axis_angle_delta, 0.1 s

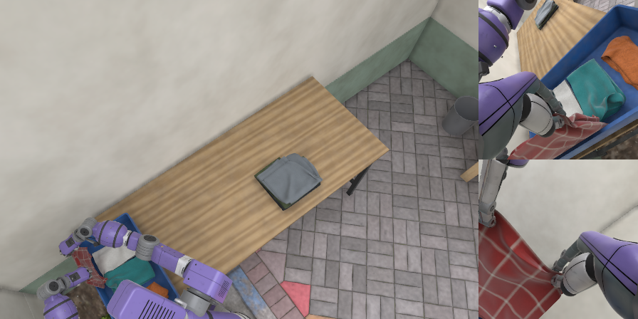R 750 -32 236, 31 17 -94, 41 86 29, 0, tips 16 45 122, 23 57 126, 3 54 125, -12 49 122. L 610 39 236, 22 -1 -98, 45 89 9, 0, tips 13 -45 122, 21 -56 125, 4 -56 126, -12 -51 122. Base. Camera -213 -104 1983, 22 -37 -90, -90 -43 -5

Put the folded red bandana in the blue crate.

right position: -0.3 -0.6 -1.2; rotation: 0.08 -1.00 -0.01 0.1; thumb: 0.5 3.2 -1.9; index: -0.4 -2.7 -1.3; middle: 0.1 -1.0 -0.5; ring: 0.0 0.1 0.0
left position: -0.4 -0.6 -1.3; thumb: 0.7 -3.2 -1.9; index: -0.1 2.3 -1.1; middle: 0.0 1.1 -0.6; ring: 0.0 0.0 0.0
base: 0.0 0.0 0.0
